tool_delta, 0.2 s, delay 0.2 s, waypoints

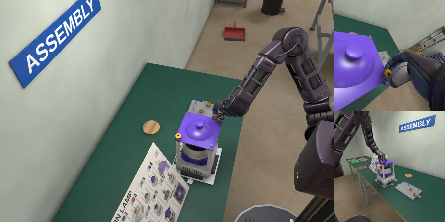R 179 866 730, 0 100 0, -25 0 97, 26, tips 12 19 104, 20 57 105, 6 59 105, -8 35 47, -18 35 43. Base. Camera 1124, -3 74 67, 100 3 0

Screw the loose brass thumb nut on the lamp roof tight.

R498498500501500396505t501498500i500503500m500503500r500499505l501498505 B500500500
